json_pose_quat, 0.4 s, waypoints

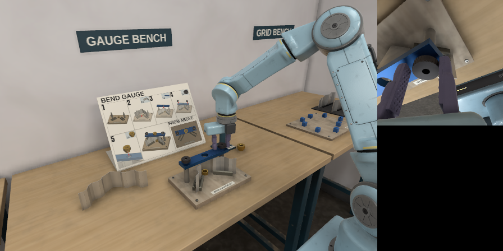R 519 43 111, -1 -1 -100, -34 -94 1, 38. Camera -10 550 492, 77 -51 -39, -56 -83 -3
{"arm": {"position": [0.519, 0.043, 0.111], "rotation": [0.007, 0.985, -0.174, -0.002], "gripper": 0.038}}

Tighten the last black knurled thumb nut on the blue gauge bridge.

{"arm": {"position": [0.519, 0.044, 0.111], "rotation": [0.007, 0.981, -0.194, -0.002], "gripper": 0.000}}
